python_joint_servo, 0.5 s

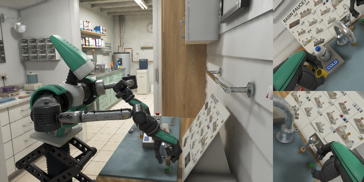R joints 114 63 -98 77 103 -54 -15, 658 -361 66, 2 0 -100, 90 43 2, 34, tips 15 22 124, 24 71 125, 6 71 125, -10 40 66, -21 39 60. L joints 114 15 -87 105 60 -93 89, 509 -74 107, 3 0 -100, -100 -1 -3, 19, tips 15 -27 124, 24 -61 125, 6 -62 125, -9 -40 61, -21 -40 55. Torso joints 145. Base. Camera 713 -1161 470, -20 96 -17, 98 20 -2
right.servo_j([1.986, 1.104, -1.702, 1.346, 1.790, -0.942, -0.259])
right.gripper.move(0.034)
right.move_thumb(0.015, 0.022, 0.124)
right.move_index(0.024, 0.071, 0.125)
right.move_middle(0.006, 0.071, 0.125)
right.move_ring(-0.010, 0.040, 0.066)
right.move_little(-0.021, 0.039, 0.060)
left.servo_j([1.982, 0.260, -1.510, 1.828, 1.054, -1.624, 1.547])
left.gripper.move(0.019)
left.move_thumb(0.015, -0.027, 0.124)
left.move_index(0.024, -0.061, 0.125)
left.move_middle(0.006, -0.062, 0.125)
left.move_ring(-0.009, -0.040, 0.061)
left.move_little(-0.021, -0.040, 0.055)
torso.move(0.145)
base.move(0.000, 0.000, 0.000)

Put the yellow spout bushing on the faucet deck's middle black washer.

right.servo_j([1.986, 1.104, -1.702, 1.345, 1.790, -0.942, -0.260])
right.move_middle(0.006, 0.072, 0.125)
left.servo_j([1.983, 0.401, -1.506, 1.717, 1.058, -1.557, 1.395])
left.gripper.move(0.004)
left.move_thumb(0.016, -0.039, 0.122)
left.move_index(0.023, -0.056, 0.123)
left.move_middle(0.006, -0.057, 0.123)
left.move_ring(-0.010, -0.040, 0.057)
left.move_little(-0.021, -0.041, 0.052)
